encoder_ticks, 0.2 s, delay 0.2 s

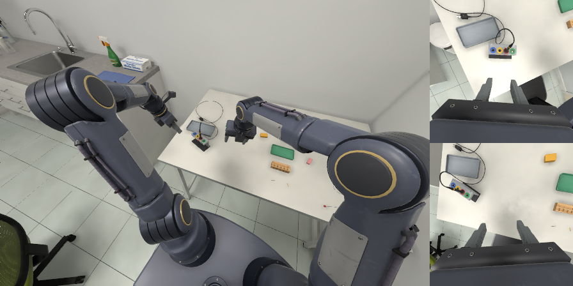R joints -46 47 -1 79 -15 53 30, 452 162 225, 18 19 -96, 40 -91 -11, 68. L joints 38 12 -2 96 6 56 -64, 401 449 204, 25 -24 -94, -35 -93 14, 40. Torso joints 528. Camera 39 38 735, 55 30 -78, 48 -88 0
1524,2586,2033,2950,1872,2654,2386,68,2482,2189,2028,3146,2122,2688,1315,40,528

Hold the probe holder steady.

1552,2643,2079,2978,1832,2467,2272,68,2591,2271,2077,3097,2290,2712,1019,40,528
